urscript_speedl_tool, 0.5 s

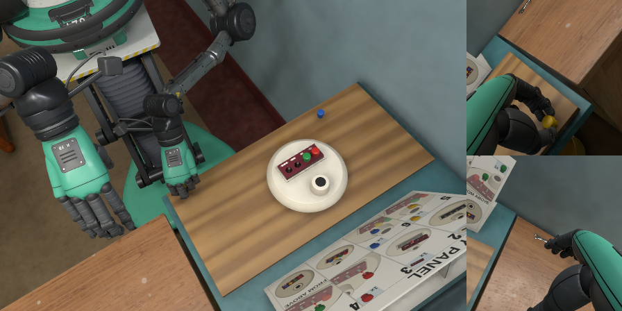R -257 522 224, 0 100 0, 38 0 -93, 96, tips 15 -12 123, 21 106 124, 4 106 125, -13 107 122, -28 104 102. L -237 826 366, 0 100 0, -17 0 98, 13, tips 15 -32 125, 24 -59 126, 6 -60 125, -10 -40 66, -21 -39 60. Base. Camera 863, -11 88 47, 99 13 0

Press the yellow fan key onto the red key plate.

speedl(in_tool([0.000, 0.000, 0.000, 0.00, 0.00, 0.00]), a=5) # right
rq_move(0) # right
set_thumb([0.000, 0.000, 0.000]) # right
set_index([0.000, 0.000, 0.000]) # right
set_middle([0.000, 0.000, 0.000]) # right
set_ring([0.000, 0.000, 0.000]) # right
set_little([0.000, 0.000, 0.000]) # right
speedl(in_tool([-0.004, -0.001, -0.040, 0.00, 0.00, -0.01]), a=5) # left
rq_move(255) # left
set_thumb([0.003, -0.032, -0.011]) # left
set_index([-0.002, 0.014, -0.005]) # left
set_middle([0.000, 0.017, -0.007]) # left
set_ring([0.000, 0.000, -0.008]) # left
set_little([0.002, -0.001, -0.009]) # left
set_base([0.000, 0.000, 0.000])
